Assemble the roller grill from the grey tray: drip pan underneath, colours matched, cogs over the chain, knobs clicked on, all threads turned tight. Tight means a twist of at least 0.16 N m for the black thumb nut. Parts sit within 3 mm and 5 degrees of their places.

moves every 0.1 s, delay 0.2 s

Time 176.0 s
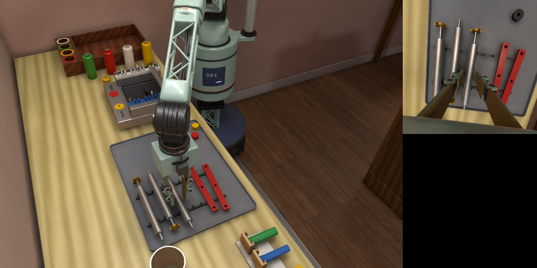C544 R483735422500600500590500544040e497599527

hold
hold
hold
hold
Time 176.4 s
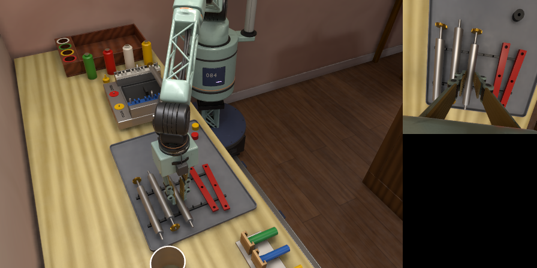C544 R483735422500600500590500544026e497599527

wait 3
R501493500
R501485500
R500472502
R499464506
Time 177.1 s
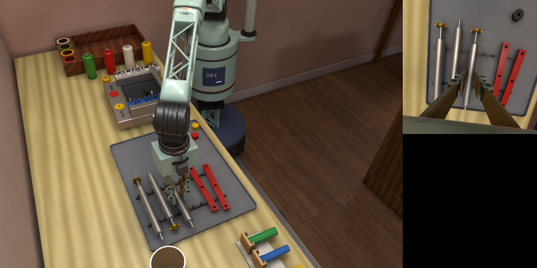C544 R483735422500600500590500544025e497599527

R496457515
R493456525
R490463536
R488473544
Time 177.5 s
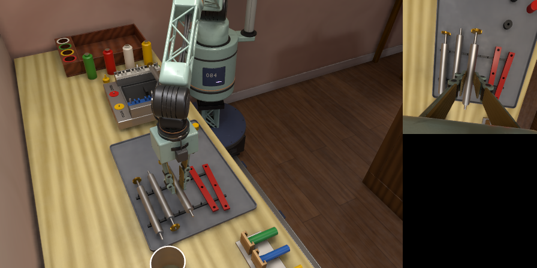C544 R482721425500600500590500544025e497589533

R486483550502501500500
R485488552
R485491552503501500500
R486491553
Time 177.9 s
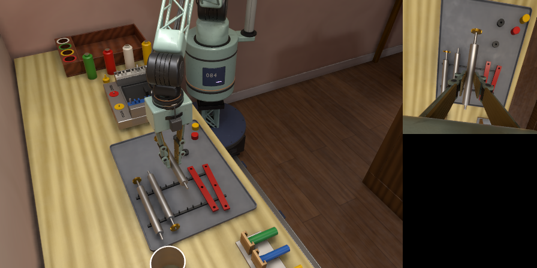C544 R477708443500600498590501544025e495570548

R485491553
R485491553
R485492552504501501500
R485491552
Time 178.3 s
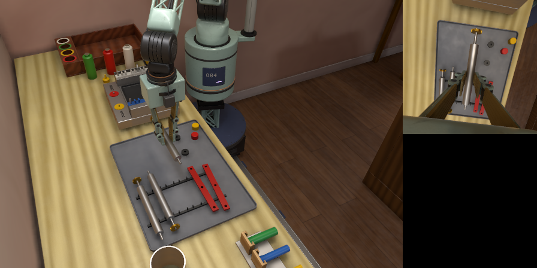C544 R471705465500600498590501543025e492555563

R486491553
R485491553
R485492552
R485491552503501500500
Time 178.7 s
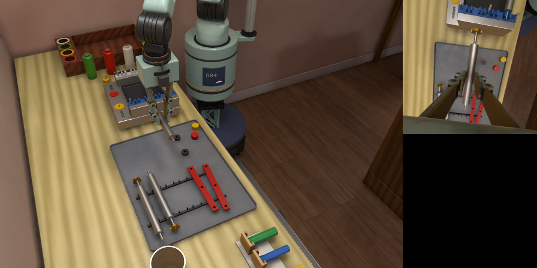C544 R465701487499600500591501542025e491544577

R485491553
R485491553
R485491552503501501500
R485491552
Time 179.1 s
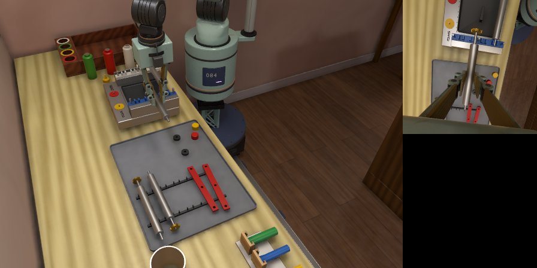C544 R459697510499600500591500542025e489535593

R485491552
R485492553
R485492553503501500500
R485494552
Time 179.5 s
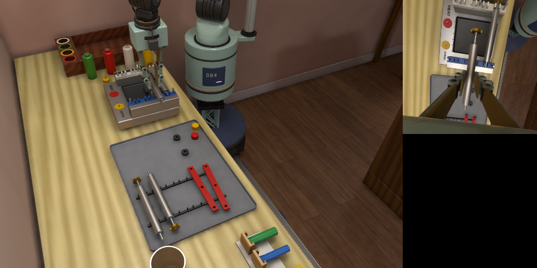C544 R453694532499600501591501541025e489527609

R486503551
R486514547
R489527536503501501500
R493534523
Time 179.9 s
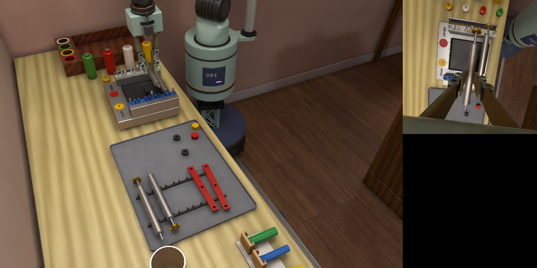C544 R448692554500600501592500540025e489522624

R497535511
R499529504
R499520500
R499513500
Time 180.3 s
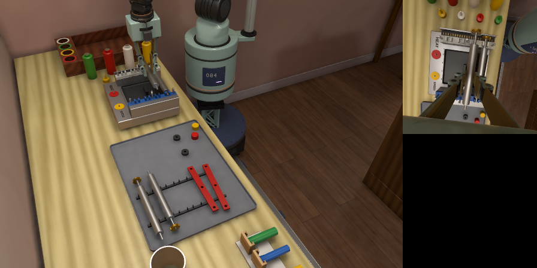C544 R445705566499600503592499539025e483524620

hold
hold
R500499500
hold
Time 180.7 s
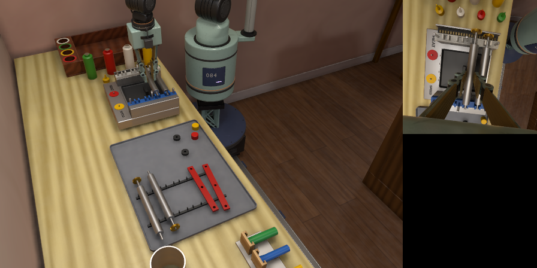C544 R444712566499600504592499540025e480527615

hold
hold
hold
R500500500499499500500
R500501499498499500500
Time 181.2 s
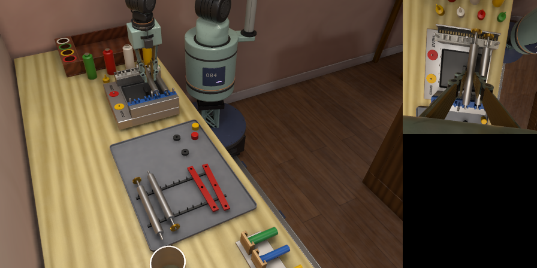C544 R444712566499600504592500539025e480527615

R499502499498500499500
R499503499499500499500
R500505500
R500505500
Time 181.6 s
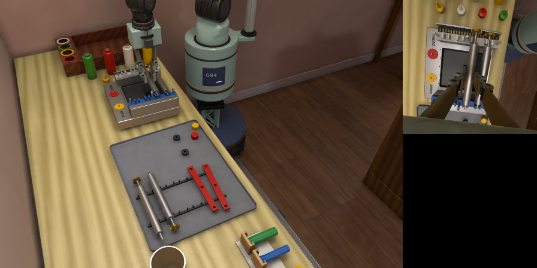C544 R444712566499600501592500540025e479527615

R500505500
R500505500
R500504500
R500502501
